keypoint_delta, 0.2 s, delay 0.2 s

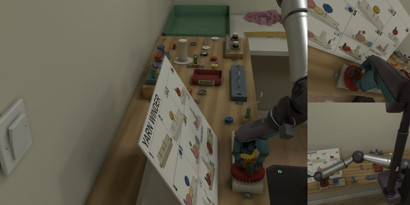R 213 622 798, -1 100 0, -90 0 43, 11, tips 15 28 124, 15 63 126, 7 44 66, -10 40 58, -21 40 53. Base. Camera 673, -2 48 88, 100 3 0

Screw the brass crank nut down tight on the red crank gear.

R500500499496500503504500499t500499500i500501500m500500498r499501499l499500500 B500500500
